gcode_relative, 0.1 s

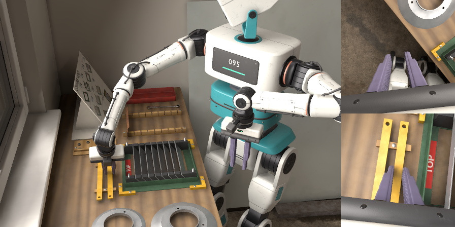R 520 -313 28, -27 -32 -91, -77 64 0, 19. L 342 180 218, -1 0 -100, 30 -95 0, 31. Base. Camera 1353 814 1135, -62 -59 -52, -68 73 -1

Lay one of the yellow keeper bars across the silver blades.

T1 G91 G1 X0.6 Y0.0 Z11.8 A0.0 B0.0 C0.0 S0.0
